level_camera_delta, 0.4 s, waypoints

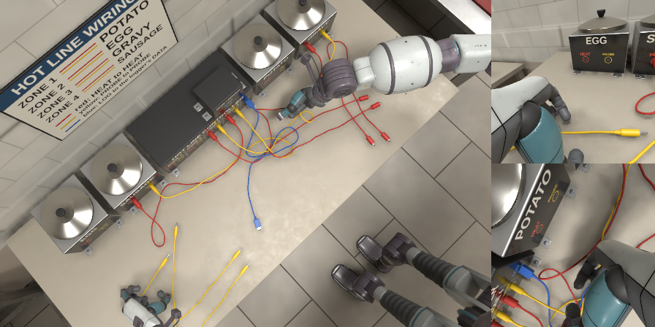R 87 1174 354, -75 45 -49, 28 88 38, 14, tips 24 34 133, 26 83 135, 9 54 93. L -321 1248 -183, 3 91 41, 98 6 -20, 32, tips 23 -22 136, 24 -94 138, 9 -54 93. Base. Camera 1260, -2 98 17, 100 2 0

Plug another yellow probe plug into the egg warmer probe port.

R500500500500500500499t500500500i500500500m500500500 L500476500500500500499t501499498i500501499m500500499 B500500500
